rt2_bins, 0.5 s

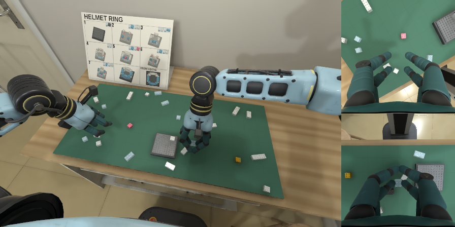R 354 -22 881, -37 0 -93, 1 100 0, 0, tips 19 -4 131, 19 9 131, -19 15 131, -19 -14 130. L 367 296 909, 32 -20 -93, -53 -85 0, 27, tips 19 22 131, 19 -21 131, -19 -21 131, -19 21 131. Base. Head 10 53. Camera 125 14 1354, 59 10 -80, 17 -98 0

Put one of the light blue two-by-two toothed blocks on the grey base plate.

0 114 169 109 129 127 127 255 128 128 128 128 128 128 128 128 128 128 128 128 128 128 128 128 128 128 193 128 128 128 128 128 128 128 128 128 128 128 128 128 128 128 128 128
